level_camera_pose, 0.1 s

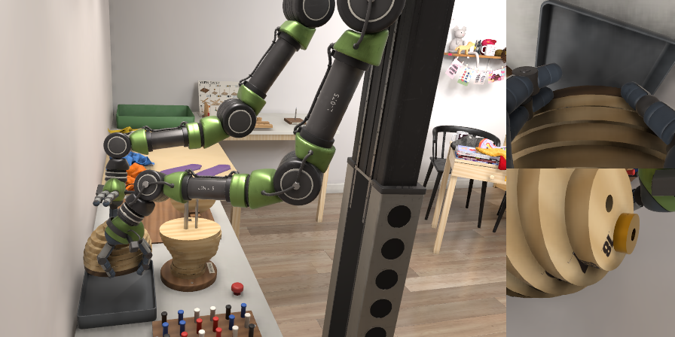R -344 536 997, 6 54 -84, 7 -84 -54, 126, tips 0 -104 126, 12 102 129, -12 102 129. L -276 610 927, -2 100 8, -90 1 -44, 53, tips 0 35 145, 12 -32 146, -12 -40 147. Base. Camera 740, 2 33 94, 100 -7 0
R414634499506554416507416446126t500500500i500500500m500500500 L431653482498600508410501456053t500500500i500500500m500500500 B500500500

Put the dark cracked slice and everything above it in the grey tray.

R415637496507549413503413451126t500516511 L429654484496599510410501456038t500498500m500506499
